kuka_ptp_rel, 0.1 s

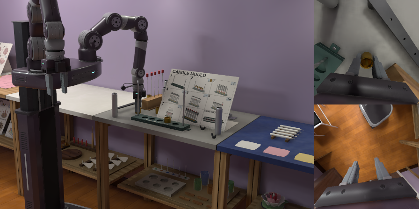R joints 40 9 14 119 0 38 -15, 300 -387 315, 0 0 -100, 42 91 0, 47. L joints 58 53 30 104 -2 -7 -36, 216 432 23, 0 -1 -100, -34 94 -1, 34. Torso joints 819. Base. Camera 1227 -1514 649, -40 88 -26, 91 42 1

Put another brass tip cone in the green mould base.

L: PTP_REL {A1 -0.15, A2 -1.33, A3 -0.15, A4 0.98, A5 -0.10, A6 0.50, A7 0.25}
L: GRIP(0.0)
